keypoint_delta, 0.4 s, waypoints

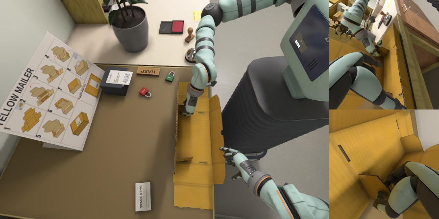R 37 641 307, -40 89 23, -10 21 -97, 0, tips 15 28 90, 17 40 90, 5 38 52. L 173 583 73, -31 95 9, 31 19 -93, 61, tips 13 11 103, 13 -90 103, 5 -36 63. Base. Camera 680, -6 90 44, 100 7 0

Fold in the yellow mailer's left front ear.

R498507501502500505501502497t502517489i504484486m500500500 L509549497469492501474486501t501500500i500500500m500500501 B500500500
